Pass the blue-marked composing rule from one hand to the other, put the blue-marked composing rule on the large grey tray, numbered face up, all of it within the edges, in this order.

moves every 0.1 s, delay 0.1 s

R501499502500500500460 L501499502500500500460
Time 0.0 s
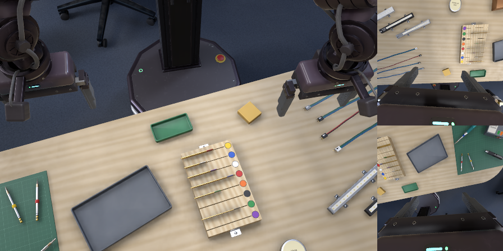C565 R443641325500600500402500481110e408558391 L560647330500600500402500481110e582564402

R502502503498502497460 L496505499499505501460
R505507505495506492460 L489513496497512502460
R507510506493509488500 L485518494496516502500
R507510507493510487460 L483518494495517502460
R507509506493509487460 L483518494495518503460
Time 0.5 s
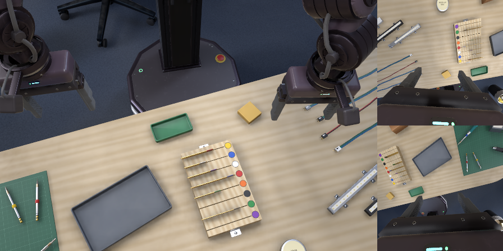C565 R445645327515598491401514493075e395565397 L554654327497600495400497504079e582567400

R508509506493509488465 L485518494495518503460
R509509506493509488500 L486518493495517503460
R508509506493509487500 L485518493495517503466
R507509506493509487500 L485517493495518503500
R506509506493509488500 L485516494496518502500
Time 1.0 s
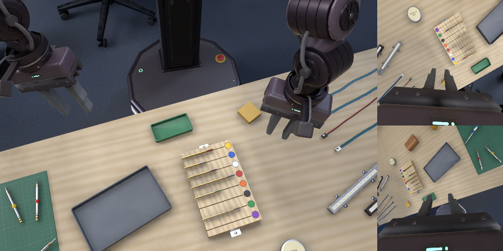C565 R449651329534590474407537506040e381580408 L545665322488599489408493538016e582573398

R506509507492509488500 L486515493496517502500
R507509507492509487500 L486516493495517503500
R507508506493509487500 L487515493495517503500
R507508506493509488500 L487514494495517503500
R506508506493509488500 L487514494495517503500e494518493
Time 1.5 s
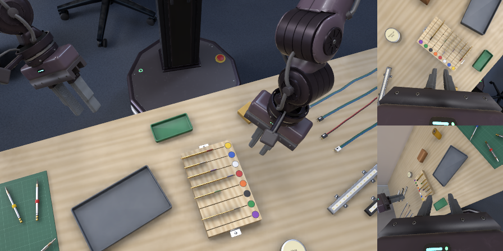C565 R452656332547577456419557514040e374593419 L537673318481597487423494564016e579577395

R505508506493509488500 L487514494496518503500e494521493
R506508506493509487500 L487514494496518503500
R506508506493509487500e499528526 L487513494495517503500
R504508507493509488500e502532527 L488513494495516503500
R505506506493509489500e504529524 L489512494496516503500
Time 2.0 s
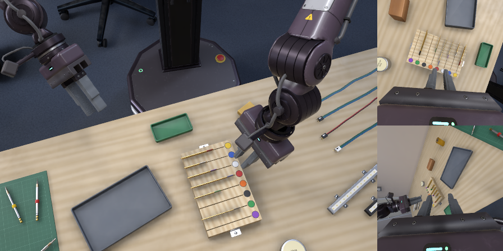C565 R455661334554558439438577518040e371609435 L529681314471595487449497586016e576585392

R504506506494507490500e504518518 L490511496496514502500e487518495
R503504505495506492500 L492508497497511502500
R502503504497504495500 L495506499498507501500
R502500502498502497500 L498502500
R501500502 L500500501499501500500
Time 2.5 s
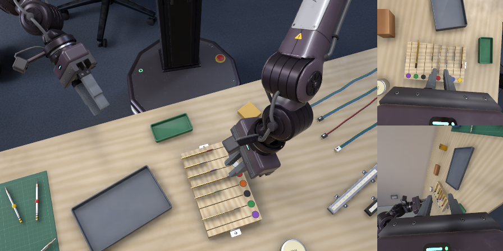C565 R457664336554544428452586518040e373619445 L525686312466593489468500595016e571592390

hold
L501499501
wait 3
L501499502
R501498503 L501498503
L502498503
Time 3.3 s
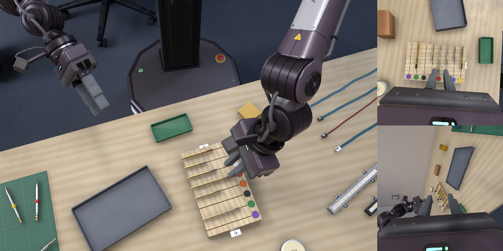C565 R457664336554543428453587517040e373620446 L525686311466593488469500595016e571592390

R501498502
L501499502
hold
L500501502
L500513501
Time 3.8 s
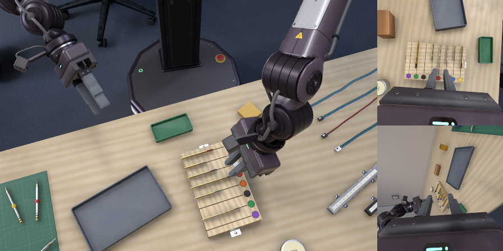C565 R457663336554543428453587517040e373620446 L525686312466593488469500595016e571592390

L500525499500501501500
L500526500
L501518501500500500484
L501509502
L501503502
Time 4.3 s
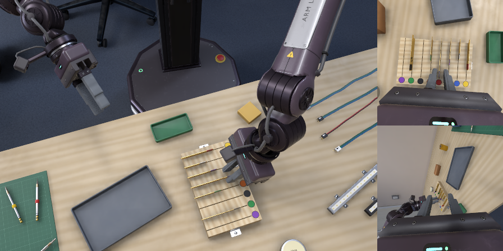C565 R457663336554543428453587517040e373620446 L525697311465593489470500595016e567600389

hold
hold
hold
hold
L501499502
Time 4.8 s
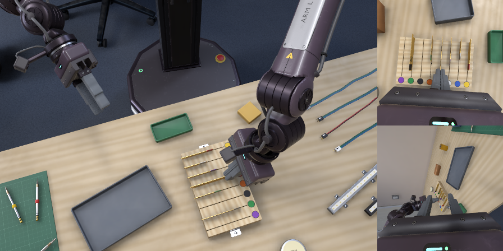C565 R457663336554543428453587517040e373620446 L525697311465593489469500595000e567600389

hold
hold
R508504504499504499500 L501485502
R514508506498508498500 L499472503
R516509507498509499500 L493470509501500502500
R515510508498509499500 L484477516504499505500
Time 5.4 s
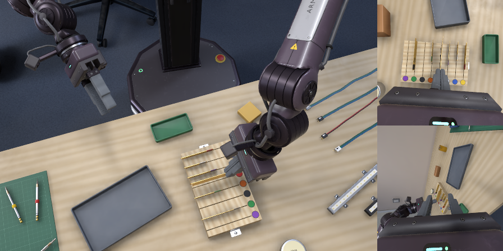C565 R461666337549541423456588519040e374622445 L524690312465593489470500595000e569596389

R515511507498509498500 L473485523507498507500
R516511507498509498500e518537505 L464492530509497509500
R516510507498509498500e523540508 L460494533509497510500
R516510507498509498500e528542512 L461494533509497510500
R516510507498509498500e531540512 L463494532509497510500
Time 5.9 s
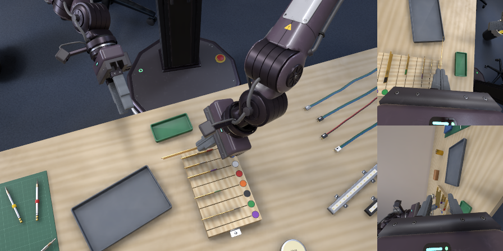C565 R470673341534537414464590524040e385642449 L504683327450586501466479592000e575595391

R515509507499508498500 L465494530509497509500
R512508505499507499500 L471495524507497508500
R509506504499505499500 L478496518505498506500
R506503503499503499500 L487497512503499504500
R503501502 L494498507
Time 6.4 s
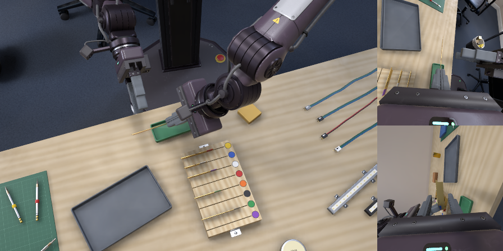C565 R475677343526535410469591526040e396654453 L490681338439579508466465587000e577599391

R501500502
L500499501
hold
hold
R505504491
R509508481
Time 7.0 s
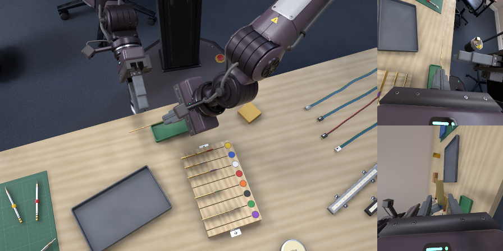C565 R475677343525534409469591526040e398655454 L489681339439579508466464587000e577600391

R509508481
R506506487500500500474
R503502494
hold
R500499501
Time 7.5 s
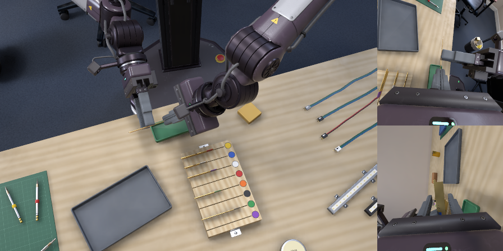C565 R479681335525534409469592526040e403660448 L489681339439579508466464587000e577600391

hold
hold
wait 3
L501499502500500500522
hold
hold
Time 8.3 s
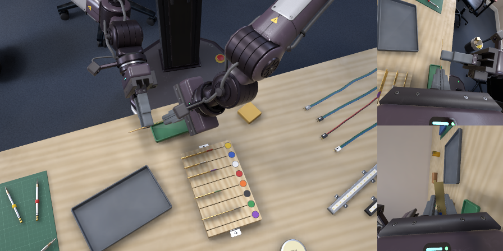C565 R479681335525534409469592526022e403660448 L489681339439579508466464587000e577600391

hold
hold
hold
L506493500
L514482499
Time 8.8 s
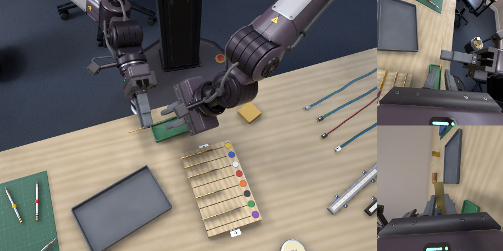C565 R479681335525534409469591526022e403660448 L489681339439579508466464587022e577600391

R498502490503500503500 L516479501
R490506471509501508500 L511486504
R484509457513501510500 L506493505
R482509455515501510500 L503495504
R484508462516501510500 L503495505
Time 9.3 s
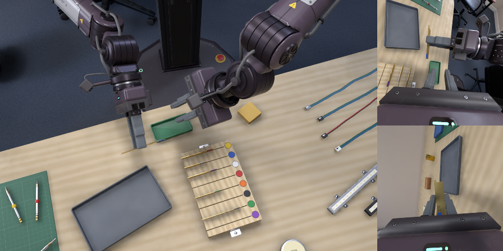C565 R474684320519549415459583539022e405661439 L495674340439579508466464587022e583596393

R487506470516501510500 L504494507
R491505478517501508500 L505493507
R494504484517500507500 L505494506
R497504488517499506500 L504495506
R497504490518500506500 L504495506
